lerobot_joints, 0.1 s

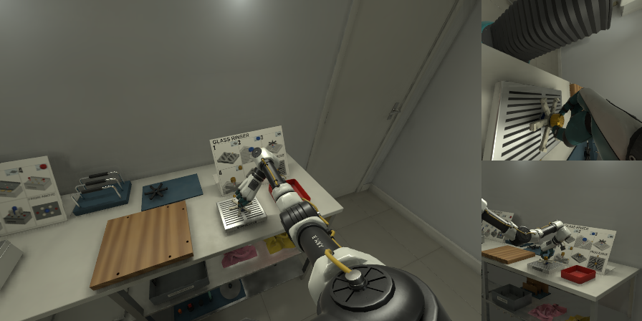R joints 38 33 58 72 -108 -138, 502 -373 78, 42 27 -87, -54 84 0, 11, tips 16 28 124, 15 65 125, 7 45 63, -10 43 56, -22 42 51. Torso joints 447. Base. Head -36 36. Camera 64 -56 705, 66 -47 -59, -58 -81 0
{"j1.pos": 38.1, "j2.pos": 32.6, "j3.pos": 57.5, "j4.pos": 72.4, "j5.pos": -108.2, "j6.pos": -138.0, "grip.pos": 12, "thumb_x.pos": 15.6, "thumb_y.pos": 28.3, "thumb_z.pos": 124.2, "index_x.pos": 14.9, "index_y.pos": 64.7, "index_z.pos": 125.5, "middle_x.pos": 6.9, "middle_y.pos": 44.8, "middle_z.pos": 62.7, "ring_x.pos": -10.4, "ring_y.pos": 42.5, "ring_z.pos": 56.2, "little_x.pos": -21.9, "little_y.pos": 41.7, "little_z.pos": 51.2, "t1.pos": 446.7, "forward.pos": 0.0, "left.pos": 0.0, "turn_left.pos": 0.0, "pan.pos": -35.6, "tilt.pos": 35.9}

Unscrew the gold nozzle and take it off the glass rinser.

{"j1.pos": 34.6, "j2.pos": 33.9, "j3.pos": 62.5, "j4.pos": 74.9, "j5.pos": -104.6, "j6.pos": -133.2, "grip.pos": 12, "thumb_x.pos": 15.6, "thumb_y.pos": 26.2, "thumb_z.pos": 124.2, "index_x.pos": 15.0, "index_y.pos": 66.7, "index_z.pos": 125.5, "middle_x.pos": 6.9, "middle_y.pos": 44.4, "middle_z.pos": 63.0, "ring_x.pos": -10.4, "ring_y.pos": 41.5, "ring_z.pos": 56.2, "little_x.pos": -21.3, "little_y.pos": 40.9, "little_z.pos": 51.3, "t1.pos": 446.7, "forward.pos": 0.0, "left.pos": 0.0, "turn_left.pos": 0.0, "pan.pos": -35.5, "tilt.pos": 35.9}
